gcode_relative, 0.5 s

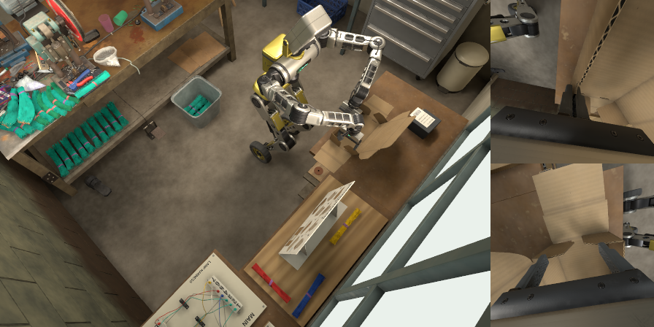R 525 -101 93, -1 0 -100, -100 -1 1, 96. L 425 -5 58, 0 -51 -86, 100 2 -1, 3. Base. Camera 792 -1040 1697, -33 27 -91, 71 70 -5

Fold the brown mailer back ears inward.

T1 G91 G1 X-8.8 Y-1.2 Z-1.3 A-0.2 B-0.6 C0.2 S95.2
T2 G91 G1 X0.0 Y0.0 Z0.0 A0.0 B0.0 C0.0 S0.0
